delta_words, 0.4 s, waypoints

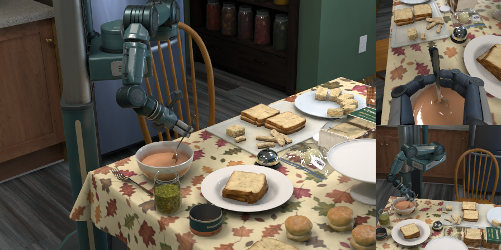R -26 794 1700, 69 65 33, 44 -1 -90, 5, tips 0 -11 109, 10 8 108, -10 8 109. Camera 918, -1 41 91, 100 3 0

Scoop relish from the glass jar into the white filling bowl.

R left 11 up 23 near 11 tipaway 4 cw 5 tipright 8 close 5t500502498i500497498m500499500
